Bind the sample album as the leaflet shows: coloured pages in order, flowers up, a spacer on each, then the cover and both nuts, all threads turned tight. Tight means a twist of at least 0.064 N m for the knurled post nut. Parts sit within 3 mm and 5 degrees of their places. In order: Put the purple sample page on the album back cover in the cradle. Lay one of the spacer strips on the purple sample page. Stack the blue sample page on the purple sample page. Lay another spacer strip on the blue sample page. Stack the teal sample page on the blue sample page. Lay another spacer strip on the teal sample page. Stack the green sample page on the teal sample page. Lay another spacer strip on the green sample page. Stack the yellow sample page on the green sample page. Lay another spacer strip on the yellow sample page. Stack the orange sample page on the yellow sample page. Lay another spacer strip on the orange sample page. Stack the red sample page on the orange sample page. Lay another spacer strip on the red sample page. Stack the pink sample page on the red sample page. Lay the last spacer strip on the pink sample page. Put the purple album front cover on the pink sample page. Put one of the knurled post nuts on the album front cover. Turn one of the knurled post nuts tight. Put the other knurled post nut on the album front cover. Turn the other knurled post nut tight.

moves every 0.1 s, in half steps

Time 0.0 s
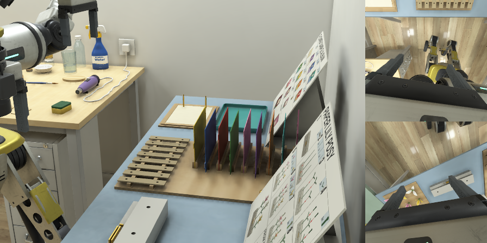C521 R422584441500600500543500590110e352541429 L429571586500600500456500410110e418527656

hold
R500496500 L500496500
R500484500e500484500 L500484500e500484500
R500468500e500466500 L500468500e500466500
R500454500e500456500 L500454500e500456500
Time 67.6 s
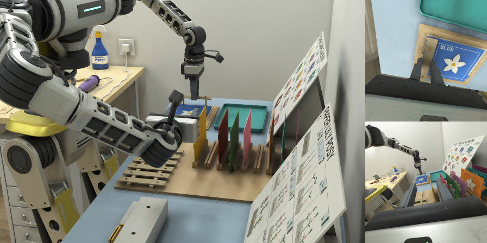C521 R501600523523500597597501477050e432559450 L509638656500600500478500403021e460545694

hold
hold
L500506500
L500512500
L500522500
L499528501
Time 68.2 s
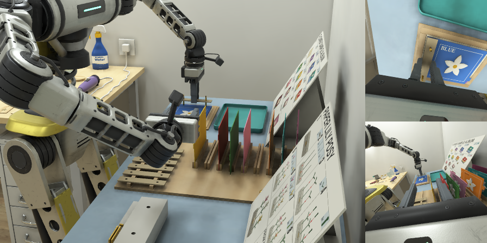C521 R501600523523500597597501477050e432559450 L509641656500600500478500403021e462546694

L500526500
L500518500e518496499
L500508500e511496500
Le503498500
hold
hold
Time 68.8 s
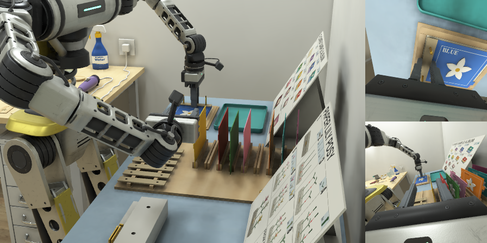C521 R501600523523500597597501477050e432559450 L509645656500600500478500403021e466545693

R500500500500500500478 L500500500500500500510
L500500500500500500507
hold
hold
L500498500
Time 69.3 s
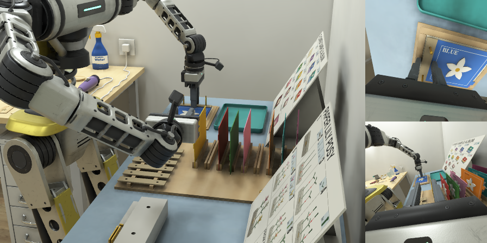C521 R501600523523500597597501477028e432559450 L509645656500600500478500403028e466545693

L500490500
L500478500
L500460500
L500442497500498500500
L504436479500488500500
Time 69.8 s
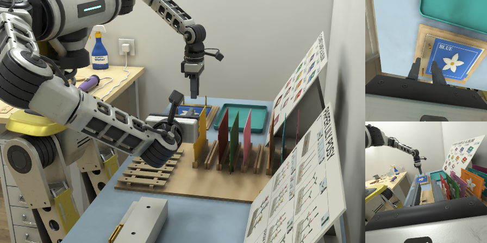C521 R501600523523500597597501477028e432559450 L509634655500600500479500402028e460544694

L507440459500478500500
L512454441500470500500
L512466432500464500500
L513472428500462500500
L513472428499462501500
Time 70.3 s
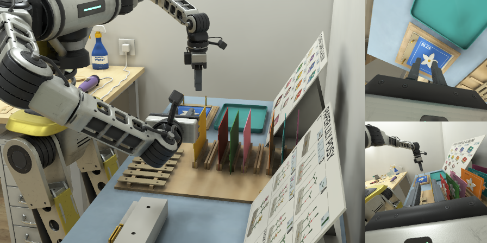C521 R501600523523500597597501477028e432559450 L512623639500600500509500400028e468545693

L513472428499462501500
L513472425500462500500
L515474421500462500500
L519474417499462499500
L520478410499464499500
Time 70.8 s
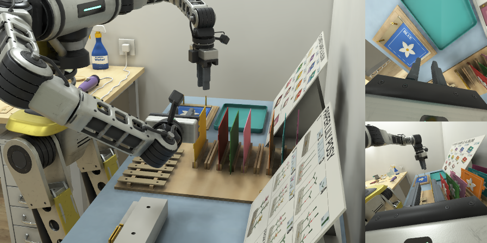C521 R501600523523500597597501477028e432559450 L516616618500600500543500410028e488547685

L522480403500464500500
L525484397500466500500e599494421
L526488395500468500500e592490411
L526490395500470500500e580492407
L526490395499470499500e567496406
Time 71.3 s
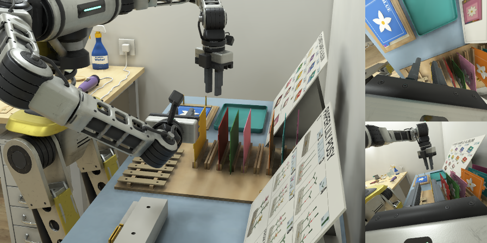C521 R501600523523500597597501477028e432559450 L522613590500600501567501426028e513546663

L526490395499472499500e557496404
L529492395497472500500
L533492397497472500500
L539494400499472499500
L550496405500472500500
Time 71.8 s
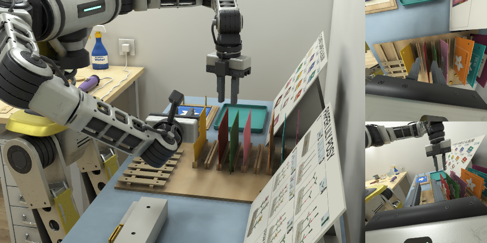C521 R501600523523500597597501477028e432559450 L531610563500600500584500446028e525545636

L561498414500472500500
L574500424499474499500
L581502431499478499500
L585504435499478499500
L585504438499478499500
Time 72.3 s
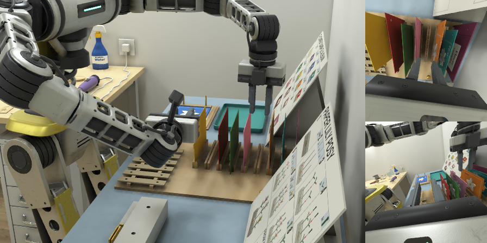C521 R501600523523500597597501477028e432559450 L551611543499600500595501467028e527547612

L575504448500482497500
L561504459500486497500
L544502473500490497500
L528502486499494499500
L514502494
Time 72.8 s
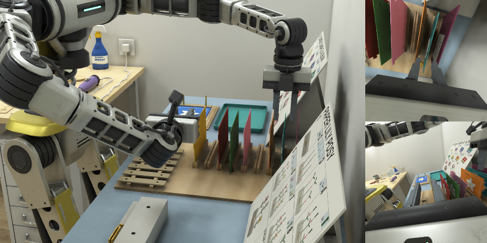C521 R501600523523500597597501477028e432559450 L563611534499600500597501478028e522549593

hold
hold
L501500501
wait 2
L501508501
L500520500
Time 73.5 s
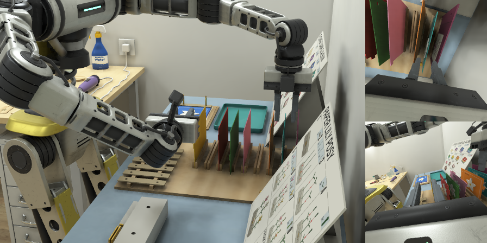C521 R501600523523500597597501477028e432559450 L564612534500600500597500477028e522550592

L500536500
L500546500
L500540500
L500528500
L500512500
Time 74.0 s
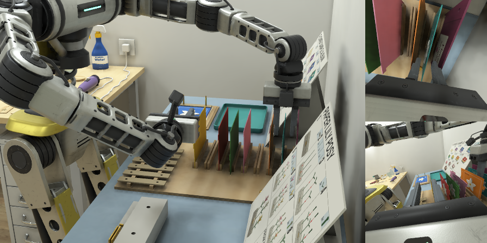C521 R501600523523500597597501477028e432559450 L564621534500600500597500477028e520555591

hold
L500500500
hold
L500500500500500500472
hold
hold
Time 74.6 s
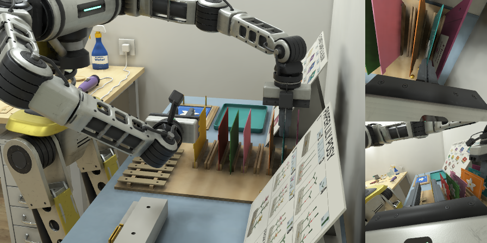C521 R501600523523500597597501477028e432559450 L564622534500600500597500477001e520555591

L500500500
hold
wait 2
L500492500
L500478500
L500458500
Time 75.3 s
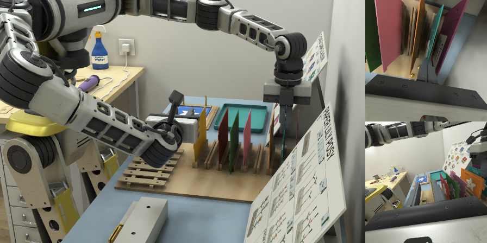C521 R501600523523500597597501477028e432559450 L564619534500600500597500477000e521554591

L500440500
L499418499
L500404500
L499396501
L496400504
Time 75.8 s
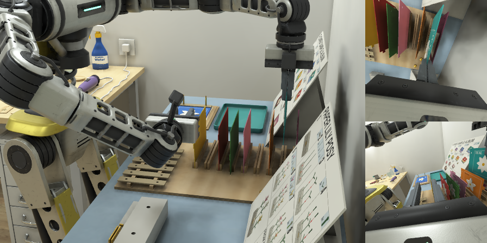C521 R501600523523500597597501477028e432559450 L563595534500600500597500477000e522543593

L474430520
L452462537
L435482553e521480595
L423492562
L416498566
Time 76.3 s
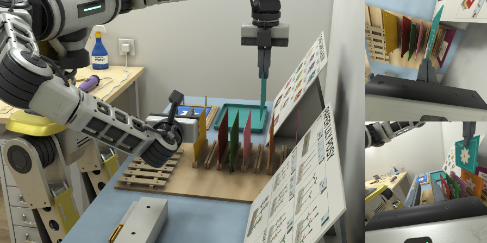C521 R501600523523500597597501477028e432559450 L548587546501600500597499477000e526535612

L415500565501498501500
R501500507 L415500565
R503500517 L415500565
R508500537 L416502566
R512500558 L418502565
